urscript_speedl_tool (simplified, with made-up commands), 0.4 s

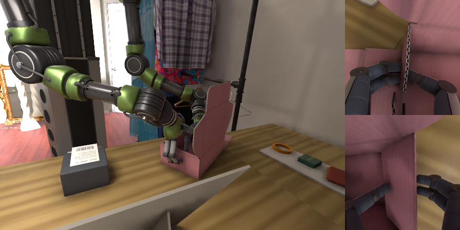R 49 323 513, 31 95 2, -53 19 -83, 44, tips 0 -31 133, 12 31 135, -12 31 134. L 200 358 677, 49 77 -41, -61 -3 -79, 0, tips 0 7 129, 12 -7 130, -12 -8 129. Base. Camera 1174, 1 32 95, 100 -4 0

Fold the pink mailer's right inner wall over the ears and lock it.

right: speedl(in_tool([0.021, 0.010, 0.026, -0.04, 0.25, -0.06]), a=5)
right: rq_move(164)
right: set_thumb([0.000, -0.001, -0.005])
right: set_index([0.000, 0.000, 0.000])
right: set_middle([0.000, 0.000, -0.003])
left: speedl(in_tool([0.000, 0.000, 0.000, 0.00, 0.00, 0.00]), a=5)
left: rq_move(255)
left: set_thumb([0.000, 0.000, 0.000])
left: set_index([0.000, 0.000, 0.000])
left: set_middle([0.000, -0.003, 0.003])
set_base([0.000, 0.000, 0.000])
